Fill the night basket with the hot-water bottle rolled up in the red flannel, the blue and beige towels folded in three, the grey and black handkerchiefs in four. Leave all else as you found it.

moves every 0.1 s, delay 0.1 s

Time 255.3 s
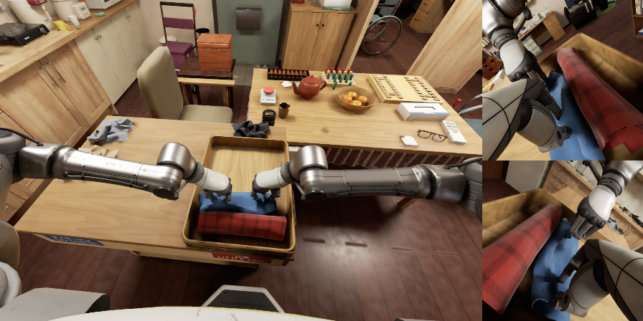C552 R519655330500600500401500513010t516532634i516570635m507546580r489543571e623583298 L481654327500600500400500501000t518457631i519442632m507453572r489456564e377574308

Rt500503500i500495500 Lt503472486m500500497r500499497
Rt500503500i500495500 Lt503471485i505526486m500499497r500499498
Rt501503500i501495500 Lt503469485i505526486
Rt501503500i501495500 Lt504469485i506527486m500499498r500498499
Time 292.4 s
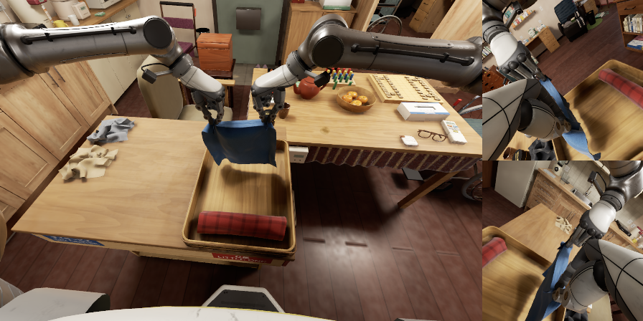C552 R515590362500600500401500514000t516537634i519551634m507549568r489547560e613538313 L476595365500600499401500517000t519450633i517436634m507451568r489453560e385537318

R494488511t505539481 L495495511t504467481
R494490509t505539481 L495496509500501500500t504467481e507499505
R495491507t505539481 L496497507500501501500t504467481
R497493505t505539481 L498497504t504467481
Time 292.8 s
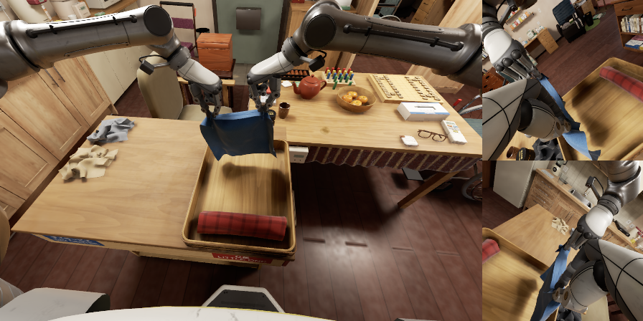C552 R512585367500600500401500514000t516537634i519551634m507549568r489547560e609536316 L474593370500600500402500519000t519450633i517436634m507451568r489453560e387536319

R498495502t505539481 L499498502t504467481
Rt505539481 Lt504467481
Rt505539481 Lt504467481
Rt505539481 Lt504467481
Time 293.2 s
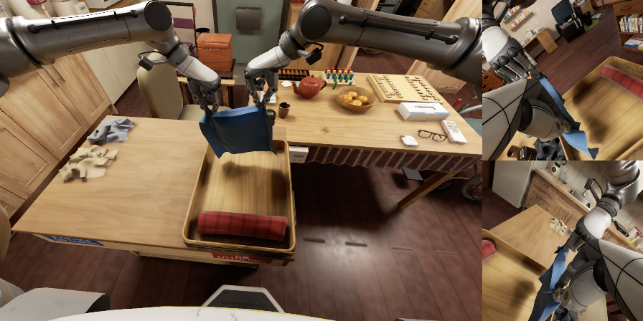C552 R511584368500600500401500514000t516537634i519551634m507549568r489547560e608536316 L474593372499600500402499519000t519450633i517436634m507451568r489453560e387536319

R501499499t505539481 Lt504467481
Rt505539481 Lt504467481
Rt505539481 Lt504467481
Rt505539481 Lt504467481
